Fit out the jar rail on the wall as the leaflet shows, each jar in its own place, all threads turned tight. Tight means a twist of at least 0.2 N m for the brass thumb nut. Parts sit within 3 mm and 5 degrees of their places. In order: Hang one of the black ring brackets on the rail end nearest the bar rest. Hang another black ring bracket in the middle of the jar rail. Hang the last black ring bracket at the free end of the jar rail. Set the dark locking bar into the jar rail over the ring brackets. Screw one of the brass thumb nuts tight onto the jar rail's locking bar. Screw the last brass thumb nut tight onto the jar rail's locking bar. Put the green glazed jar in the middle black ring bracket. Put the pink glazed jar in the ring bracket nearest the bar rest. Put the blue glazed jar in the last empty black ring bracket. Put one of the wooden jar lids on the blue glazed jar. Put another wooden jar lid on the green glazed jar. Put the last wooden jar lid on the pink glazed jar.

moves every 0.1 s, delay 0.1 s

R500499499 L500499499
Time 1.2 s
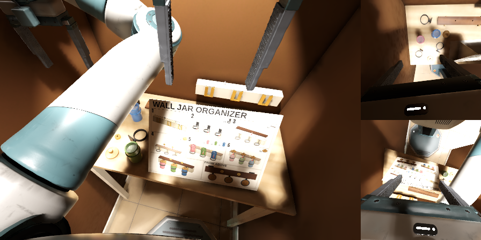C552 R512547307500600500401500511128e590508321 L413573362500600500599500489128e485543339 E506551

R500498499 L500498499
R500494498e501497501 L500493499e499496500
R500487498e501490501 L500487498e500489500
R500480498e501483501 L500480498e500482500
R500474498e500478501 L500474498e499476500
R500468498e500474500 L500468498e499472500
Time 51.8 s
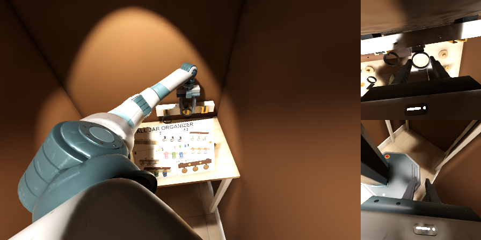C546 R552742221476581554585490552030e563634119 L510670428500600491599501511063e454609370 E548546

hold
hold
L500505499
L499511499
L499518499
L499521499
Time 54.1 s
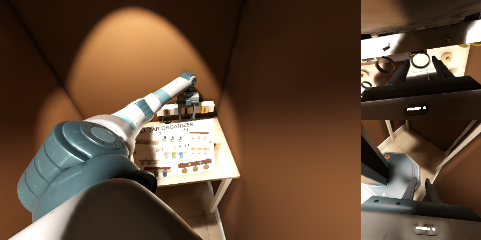C546 R552742222476581554585490552030e563634119 L510682428500600490599501511076e457613368 E548546

L500473502
L496466501500498500500
L481472495500492500500
L463482488501484500500
L447492481501477500500
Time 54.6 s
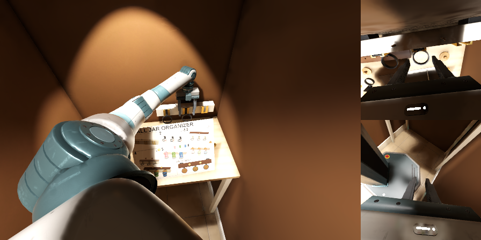C546 R552742221476581554585490552030e562634119 L509673428500600490599501513076e454611370 E548546

L438495477501472500500
L434496476500468500500
L434496475500465500503e431500474
L434496475500462500500
L434496475500460501500
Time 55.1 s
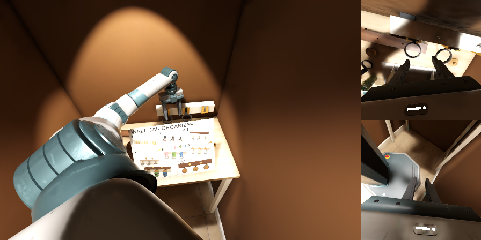C546 R553742221476581554585490552030e563634119 L486671421504600493587500549078e428613362 E548546

L434496474500459501500
L434497474500459501500
L435498474500459501500
L435498474500458501503e453499457
L436499474500458502500e457500455
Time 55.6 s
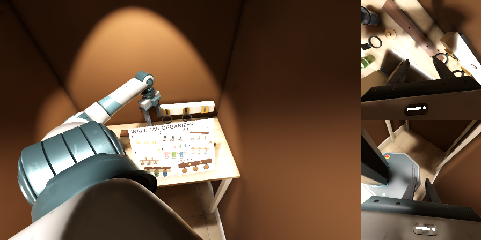C546 R553741222476581554585490552030e563634119 L460670411507600497547500588079e404613347 E548546

L436499473500458502500e464504453
L436500471500458502500e466504451
L437502468499458502500e467502449
L441506463499458502500e473507446
L447511457499458502500e481515441
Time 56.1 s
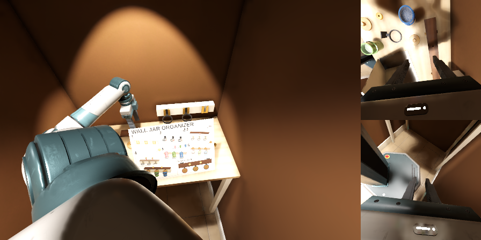C546 R553742222476581554585490552030e563634119 L434670401506600501490500600082e389615327 E548546

L458519451500460502500
L469527446500462502500
L480533446499465501500
L489538450499468501500e518537441
L495538461499474501500
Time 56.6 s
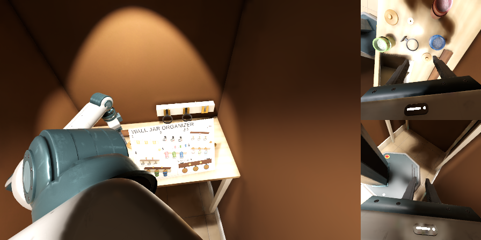C546 R553742222476581554585490552030e563634120 L418679382504600503439500580082e385624302 E548546

L499535474499481501500
L500524486499488501500
hold
hold
hold
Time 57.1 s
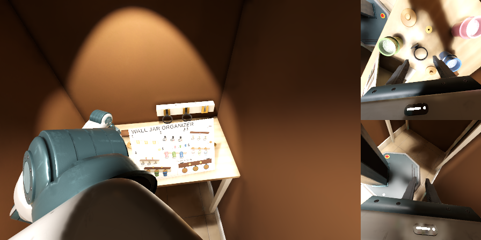C546 R553742222476581554585490552030e563634120 L416691372502600503421500561082e391633290 E548546

hold
hold
L499510499
L498521498500499500500
L498529497500498500500
L498531498
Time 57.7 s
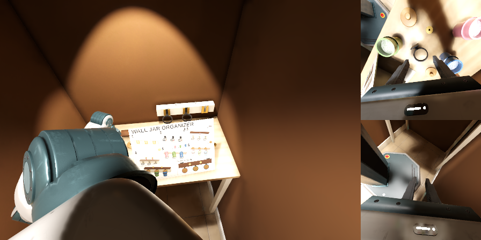C546 R553742222476581554585490552030e563634120 L416694372502600503420500560082e392634289 E548546

L499531499
L500529500
L501525500
L501519500e504503498
L500512500
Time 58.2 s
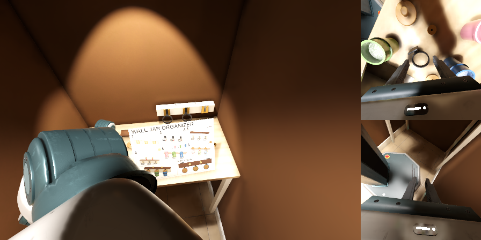C546 R553742222476581554585490552030e563634120 L416706372502600502419500559082e396638287 E548546

hold
hold
hold
hold
L501499499501500500460
L501499499500500500460
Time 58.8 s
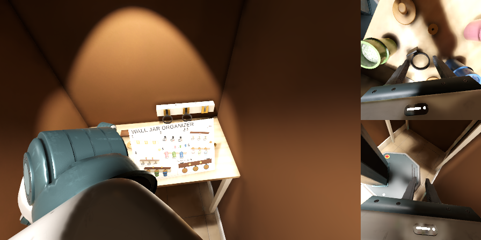C546 R553742222476581554585490552030e563634120 L416709372502600503419500559082e396638287 E548546

L500499499500500500460
L500499500500500500490
L500499500500500500490
L500499500500500500490
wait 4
L501484502500506500500
L502467505500512500500
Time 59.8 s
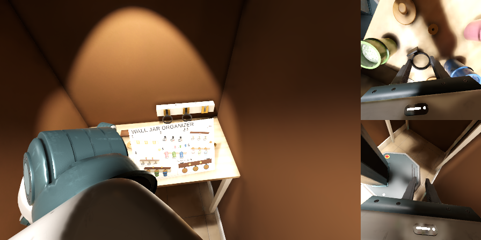C546 R553742222476581554585490552030e563634120 L416709371502600503419500559063e396638287 E548546

L503449513500520500500
L505440522500526500500e473470534
L509437532500531500500e473465547
L513440540500534500500e478462557
L520444546499536500500e485462564
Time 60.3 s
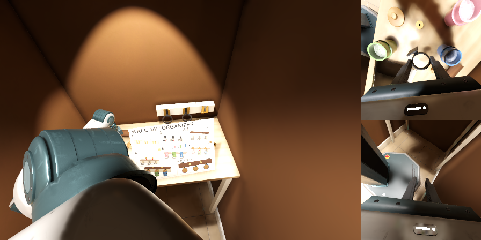C546 R553742222476581554585490552030e563634120 L417691378502600503438499578063e388630296 E548546

L525448548499538500500e492461568
L534453547500540500500e499462568
L543457543500541500500e505462566
L553463535500543500500
L561469528501543500500
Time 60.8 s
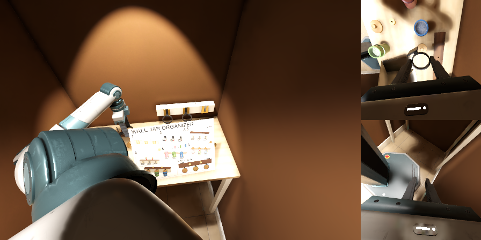C546 R553741222476581554585490552030e563634119 L428671396503600500487500599063e385614322 E548546

L568477522501544499500
L571483517500544499500
L569489514500542499500
L566493513500540499500
L562495513500537499500e534481543
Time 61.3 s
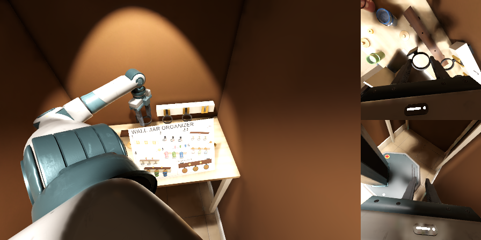C546 R553742222476581554585490552030e563634119 L454663405502600498546501589063e394602346 E548546

L559497512500534499500e536484539
L556497513501533499500
L557498514501533499500
L560500516501534499500
L565500518501535499500
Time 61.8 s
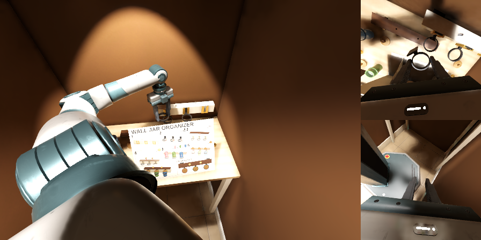C546 R553742222476581554585490552030e563634119 L478662411501600497582501557063e410598361 E548546

L569500520501536499500
L572500521501536500500
L573500522501536500500
L573501523501534500500
L573502523501532500500
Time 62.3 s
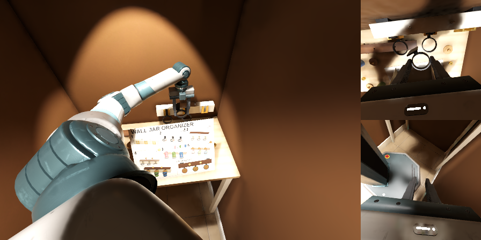C546 R553742222476581554585490552030e563634119 L504663419500600496599500511063e437605370 E548546

L571503524501526499500
L569504523502518499500
L561504521502511500500
L551505517
L535504511
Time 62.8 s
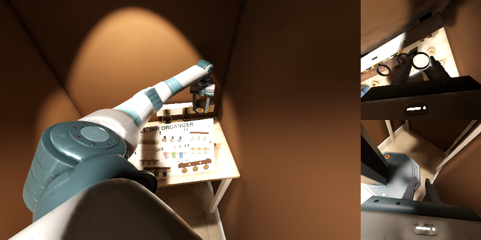C546 R552742221476581554585490552030e562634119 L532665429499600496597500477063e470602374 E548546

L519503505
hold
L501500500
hold
hold
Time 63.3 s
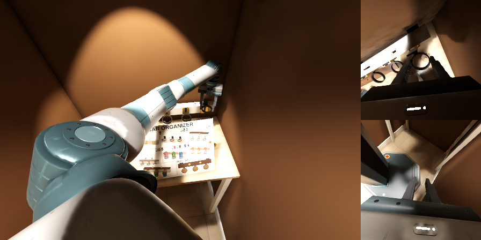C546 R552742221476581554585490552030e562634119 L541666432499600497597501475063e481600374 E548546

L501499499
L501501499499499500500
L500504500498499500500
L500506500
L500506500499499500500
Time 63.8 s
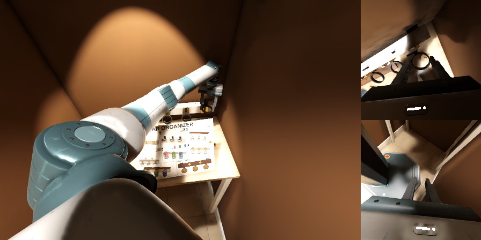C546 R552742221476581554585490552030e562634119 L541667432499600496597500476063e482600374 E548546

L499504499
L498501499
L499500499
L500500499
L500500499
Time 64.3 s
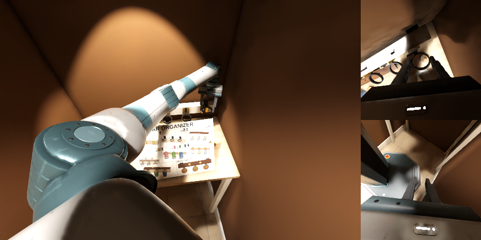C546 R552742222476581554585490552030e562634119 L541669432499600495597500477063e483600374 E548546

hold
L499500499
L499502499
hold
hold
